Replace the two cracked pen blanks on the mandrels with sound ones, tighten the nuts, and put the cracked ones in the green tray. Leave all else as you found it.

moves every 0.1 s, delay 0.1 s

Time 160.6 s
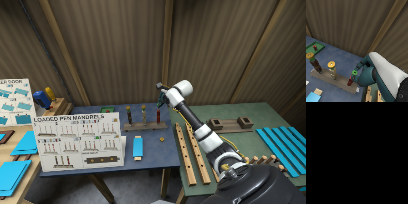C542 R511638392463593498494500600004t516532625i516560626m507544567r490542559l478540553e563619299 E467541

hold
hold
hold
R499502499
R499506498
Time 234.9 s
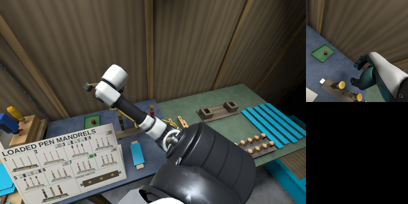C545 R455621369500600500461500592032t515523624i523571625m506570625r490540566l479539559e518622312 E442545

hold
hold
R499498500
hold
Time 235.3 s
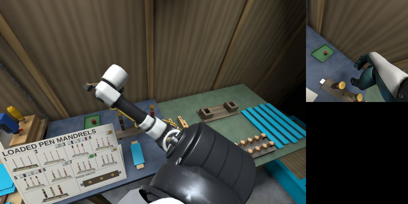C545 R455621369500600500462500592032t515523624i523571625m506570625r490540566l479539559e518622312 E442545

hold
hold
R502501494500506500500
R503504490500513500500
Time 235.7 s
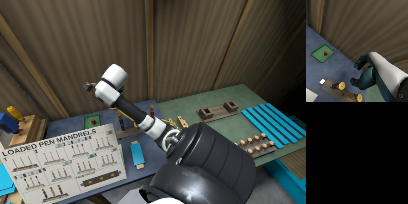C545 R455621369500600500464500593032t515523624i523571625m506570625r490540566l479539559e517622311 E442545

R504507487500517500500
R503508487500518500500
R503509488500519500500
R503509488500519499500
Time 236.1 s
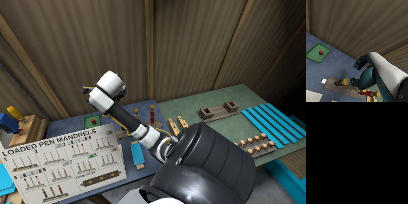C545 R457625365499600500484500599032t515523624i523571625m506570625r490540566l479539559e512626305 E442545

R503509489500519499500
R503510491500519500500
R503511493500519500500
R502512494500518499500
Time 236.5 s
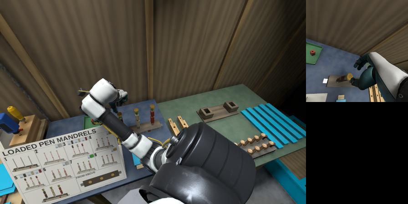C545 R458630361499600500514500599032t515523624i523571625m506570625r490540566l479539559e503630295 E442545

R501514495500515499500
R500517497500511500500
R500517498500507500500
R500515499
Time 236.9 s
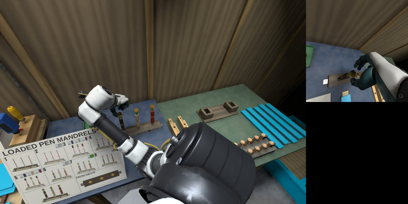C545 R458635360500600500529500596032t515523624i523571625m506570625r490540566l479539559e501630292 E442545

R500508499
hold
hold
Rt500505500i500495500m500495500
hold
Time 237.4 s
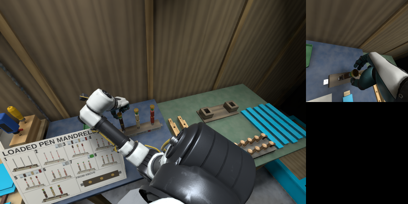C545 R458639360500600500531500595032t515523624i523571625m506570625r490540566l479539559e502631290 E442545

Rt500505500i500495500m500495500
Rt500504500i500495500m500495500
Rt500504500i500495500m500495500
Rt500499500i500494500m500495500
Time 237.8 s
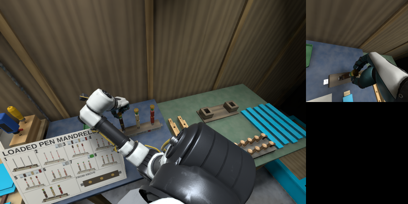C545 R458639360500600500530500595020t515529625i523564626m506563625r490540566l479539559e502631290 E442545

Rt500502499i500498499m500499499
Rt501509497i499496498m500497498r500500498l500500499
Rt501515496i499494498m500495498r500500497l500500497
Rt501515496i499493498m500494498r500500497
R500498499500496500500r500500497l501500497
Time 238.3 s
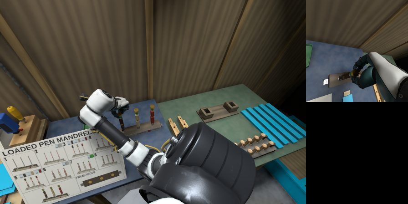C545 R458639360500600500531500595017t515530624i524563626m506562625r490540564l479539557e502631290 E442545

R500499499500477500500t502514496i499492497m500494497r500500497
R500499499501456500500r500500497l501501498
R500498499501445500500i499492498r500500497l500500498
R500498499500444501500
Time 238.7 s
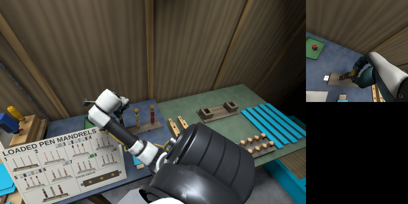C545 R459639360500600500492500600016t516530624i524563625m506561625r490540560l479540554e511632292 E442545

R499498499500446500500t500514496m500495498r500501497l500500498
R499498498500448500500
R499499498500449500500
R499499498499449501500r500501499l500501499
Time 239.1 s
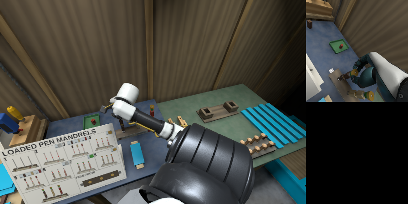C545 R458639360501600501422500562016t516531624i524563626m506561625r490541557l479540552e546616313 E442545

R499499498499449501500
R499498498499452501500
R499499499499455500500r499501499l500501499
R500499499499455500500
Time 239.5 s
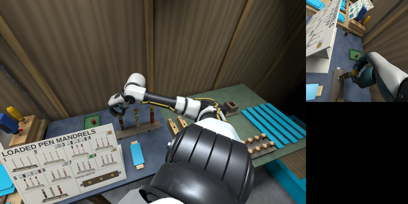C545 R458639360500600501400500508016t514531624i524563626m506562625r490542557l478541551e554600324 E442545

R500499499500453500500
R500499499500450500500
R500499498500446500500
R500498498500445500500
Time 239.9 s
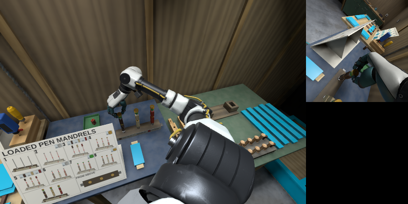C545 R458639360500600501421500438016t514531624i524563626m506562625r490542556l478542551e535605328 E442545

R499498497500462500500t503513496r500501500
R500498497500483499500
R501498498500497499500
hold
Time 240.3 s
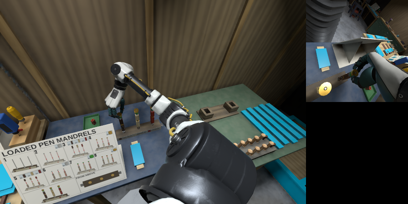C545 R458639359499600500447500415016t516530624i524562626m506560625r490543556l478542551e523607327 E442545

hold
R501498498501507500500t501508498i499496499m500498499
R501498498501515500500t500499500i500499500m500499500
R501499499501531499500t500498500i500502500m500502500
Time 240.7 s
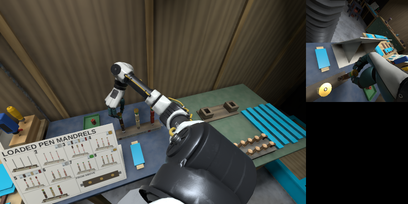C545 R458639359499600500440500420018t515528624i524562626m506561625r490543556l478542551e526607327 E442545

R501499499500544499500t501496500i500505500m500504500
R502499499500551500500t501497500i500505500m500505500
R501498499500551501500m500503500
R500498499501549501500t501500500
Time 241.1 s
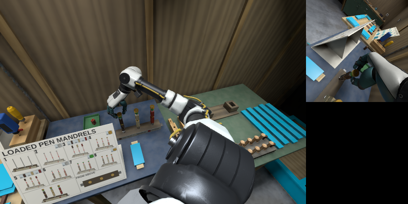C545 R458639360501600500408501461027t515525624i524567626m506566625r490543556l478542551e541603328 E442545

R498498499501548501500t500501500
R498498498501547501500
R497498498501548501500
R498498498501548501500
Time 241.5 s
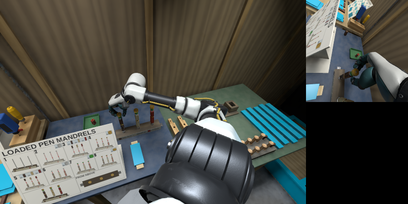C545 R458639360501600500406501533026t516525624i524567626m506567625r490543556l478542551e554603322 E442545

R498498499501549501500
R498497499501550501500i500502500m500501500r500499502l500499502
R498497499501551500500i500501500r500497504l500499503
R499498499500552499500m500502500r500498506l501497504
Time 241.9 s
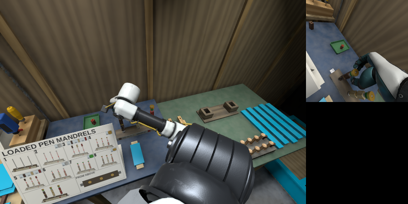C545 R458639360499600500439500579027t515525624i524568626m506567625r490542557l478541552e541621309 E442545

R499498499500553499500r500500504l501499505
R499498499501554499500r500500503
R499498499501555499500r500500502l500500503
R500498499501552499500r500500502
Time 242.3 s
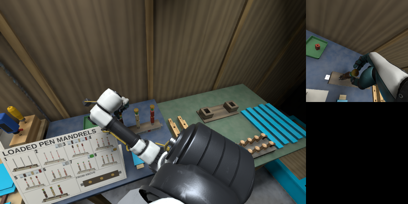C545 R458639360499600499507501600028t515525624i524568626m506568625r490541563l479540557e512632293 E442545

R500497500501536499500r500500502l500500502
Rr500500502
R501497499501504499500
hold
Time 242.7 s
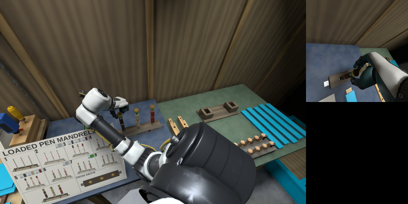C545 R458639360500600500546500589028t515525624i524568626m506568625r490541566l478539559e498630290 E442545

hold
R500498499t500505500i500494500m500496500
hold
Rt499505500i500493500m500496500
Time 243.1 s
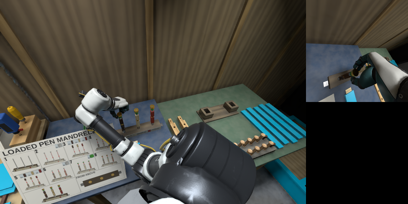C545 R458639360500600500546500589023t516528624i524565626m506566625r490541566l478539559e497630290 E442545

Rt499504500i499498499m500496500
Rt500499500m500496500
Rt500502499i499497499m499500500
Rt501507498i499493499m500499499l501500499
Rt501513496i499491498m500496498r500500497l501500497
Rt501514496m500495498
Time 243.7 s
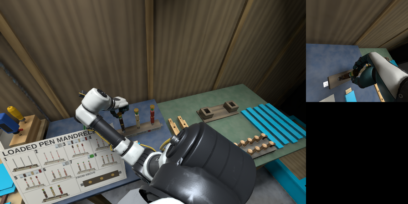C545 R458639360500600500546500589018t515530624i524563626m506563625r490541566l479539559e497630290 E442545

Rt501511498i499493498m500497499r500500497l501500497
R500498499500491501500m500497499r500500497l501500498
R501498499500471501500l500500498
R501498499500453500500t501510497r500500497l500500498
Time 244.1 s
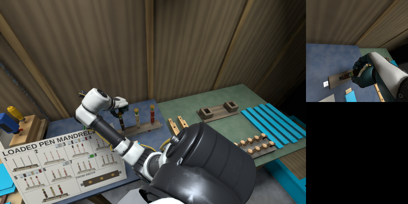C545 R458639360500600500539500592017t515531625i524562626m506563625r490540561l479540555e502631290 E442545

R501498499501445500500
R501498499501445500500t500512496i499492498m500496498r500501497l500501498
R500498499501446500500t500514496m500495498l500501498
R500498499500448500500i498491497r500501498
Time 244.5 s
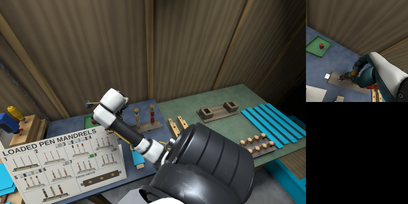C545 R458639360500600500477500597016t516531624i524562626m506562625r490541559l479540553e520631296 E442545

R500498499500449500500r500501498l500501499
R500498499500450500500l500501499
R500498498499451500500r499501499
R500498499499452501500
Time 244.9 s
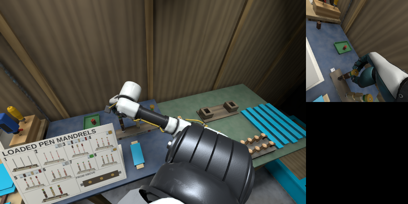C545 R458639360501600501419500559016t516531624i524562626m506562625r490542556l478541551e548614314 E442545

R499498499499454501500
R499499499500455500500
R499499499500455500500
R500498499499453500500
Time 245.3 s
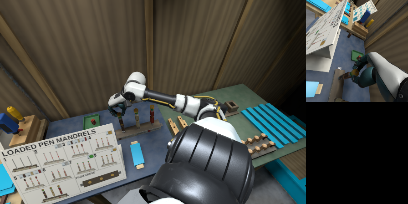C545 R458639360501600501400501499016t515532624i524562626m506563625r490542556l478542551e552599326 E442545

R500498499499450500500
R499499499500447500500
R499498498500447500500
R499498498500463500500
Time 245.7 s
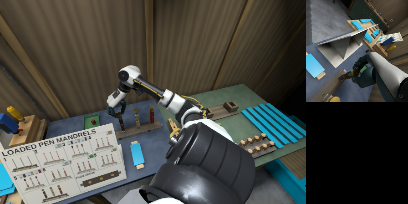C545 R458639360500600500422500437016t514531624i524562626m506563625r490542556l478542551e535605328 E442545

hold
hold
R501498498
hold
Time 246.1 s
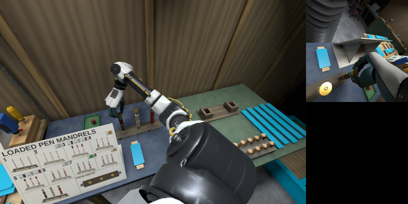C545 R458639360500600500447500415016t515530625i524561625m506562625r490542556l478542551e523607327 E442545

R500498498501503500500t500508498i499496499m500498499
R500498498501508500500t500501500i500499500m500499500
R500498499500520500500t500498500i500502500m500502500
R500499499500537500500t501497500i500504500m500504500
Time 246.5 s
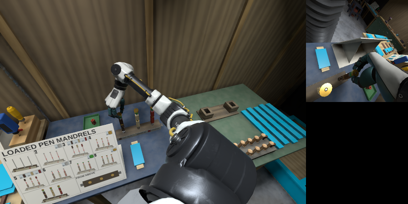C545 R458639359500600500443500418017t514529625i524561626m506562625r490542556l478542551e524607327 E442545

R501499499500548500500t501496500i500507500m500506500r500499502l500499501
R502498499500551500500i500506500r500499504l501498503
R501498499500550501500i500503500l501498505
R499498499501548501500t500500499r500499506
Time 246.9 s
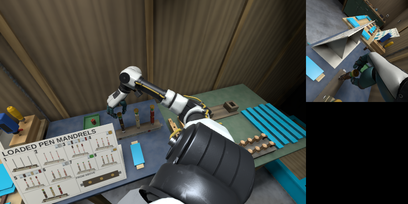C545 R458639360501600500405501469029t515525625i524568626m506568625r490541559l478540553e548600327 E442545

R498499498501546501500
R498498498501546501500t500501500r500499505l500500502
R498499499500548501500r500500502
R498498500500549500500r500500502l500500502
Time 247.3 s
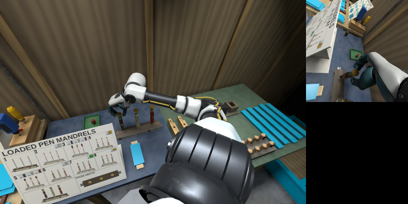C545 R458639360500600500403500523028t515525624i524569626m506568625r490540564l478539557e555600324 E442545

R498499500501550500500
R499498499501550500500l501500502
R499499498501551499500
R499499499500552499500
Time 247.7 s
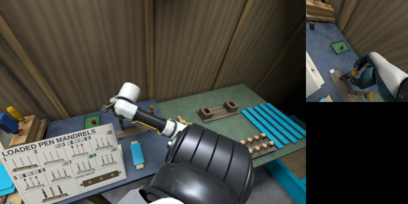C545 R458638360498600500445499584028t515525625i524569626m506568625r490540566l479539559e531628302 E442545

R499499499500553499500
R500499499500553499500
R500499499500554498500
R500498499500546498500
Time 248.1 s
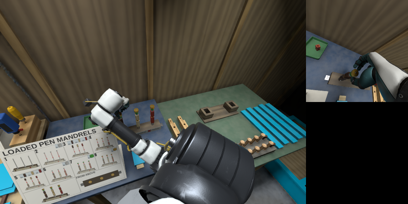C545 R458639360498600500505500600028t515525625i524569626m506568625r490540566l479539560e510632292 E442545

R499497498501528499500
hold
R501499498500502499500
hold
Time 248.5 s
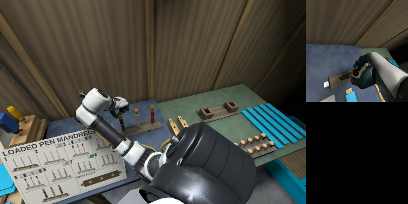C545 R459639360499600501546500589028t515525625i524569626m506568625r490540566l479539560e498630290 E442545

R500498499
Rt500504500i500495500m500497501
Rt500506500i500494500m500496501
Rt500506500i499494500m500495500
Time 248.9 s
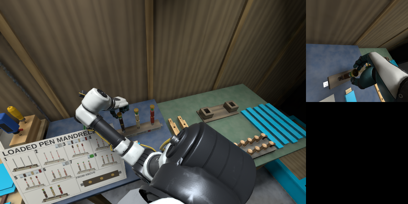C545 R458639360500600500546500589026t515526625i524567626m506568625r490540566l479539560e497630290 E442545

Rt500505500i499494500m500494500
Rt500500499i500499500m500494500
Rt500505499i500496499m500498499
Rt501512497i499494498m500497498r500500498l500500498
Rt501513497i499494498r500500497
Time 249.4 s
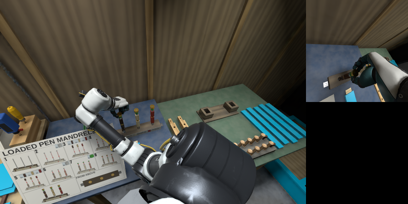C545 R458639360500600500546500589018t515529625i524562626m506563626r490540566l479539560e497630290 E442545

R500498498500498500500t501513497i499493498m500495498l501500497
R500498499500483500500r500500497
R500498500500463500500r500500497l501501498
R501498499500449500500r500500497l500500498
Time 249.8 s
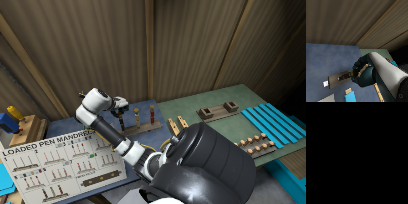C545 R458639360500600500539500592016t515531625i524562626m506563626r490540563l479539557e499630290 E442545

R501498499501444500500
R500498500501445501500t501515496i498493498m500494498r500500497l500500498
R500498500500447501500t501516495i498492497m500493497l500501498
R500498499500449500500r500501497l500501498
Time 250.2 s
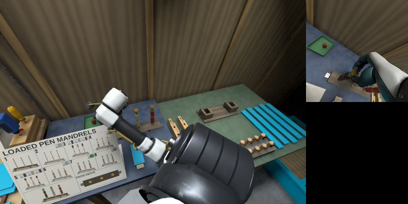C545 R458639361500600501469500595016t516530625i524561626m506562626r490540560l479540554e523631297 E442545

R499498498500449500500l500501498
R499498498500450500500
R499498498499452501500t500516495r500501499l500501499
R499498499499454501500
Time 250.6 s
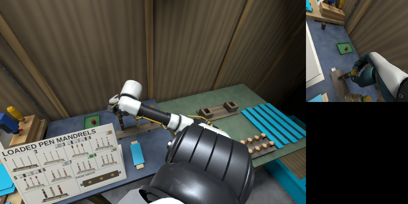C545 R458639360501600501411500546016t516532625i524562626m506563626r490541557l478541552e553606320 E442545

R499498499499454500500
R499498499500455500500i498491497r500502499
R499499499500455500500
R499498499500452500500
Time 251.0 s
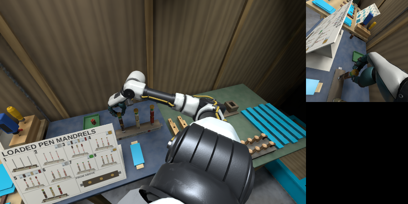C545 R458639360501600501400501493016t515532625i524562626m506563626r490542556l478542551e552599326 E442545

R499498499499449500500
R499498498499446500500t501511497i499493499m500494498
R499498498500453500500t501512496i499493498
R500498498500472500500t502514496i498492498m500493497
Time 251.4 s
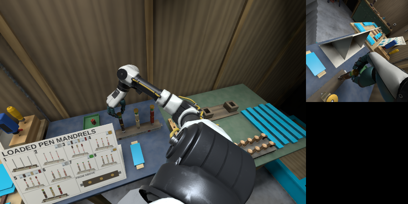C545 R458639360500600500427500432016t515531625i524562626m506563625r490543556l478542551e531606328 E442545

Rt502517495
R501498498t501517495
R501498498501500500500
hold
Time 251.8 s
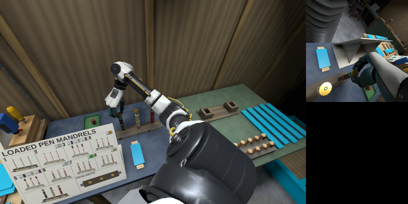C545 R458638360499600499447499416016t515530625i524561626m506562625r490543556l478542551e523607327 E442545

hold
R500498498500507499500t501515496i499494498m500495498
R500498499500515499500t500506498i500497499m500498499
R501498499501531500500t500499500i500501500m500501500
